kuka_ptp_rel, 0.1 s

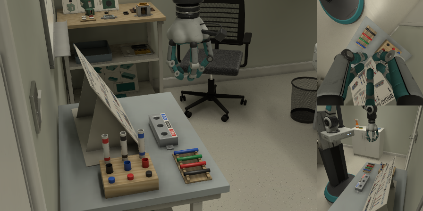R joints -14 16 109 0 55 12, 532 116 320, 0 0 -100, 100 3 0, 30, tips 0 -23 146, 22 -7 146, 14 18 146, -14 19 147, -21 -7 146. Torso joints 774. Base. Camera 490 1110 714, 11 -89 -44, -99 -11 -3

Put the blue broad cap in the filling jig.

PTP_REL {A1 0.04, A2 3.53, A3 -2.97, A4 0.00, A5 -0.57, A6 -0.03}
GRIP(30.7)
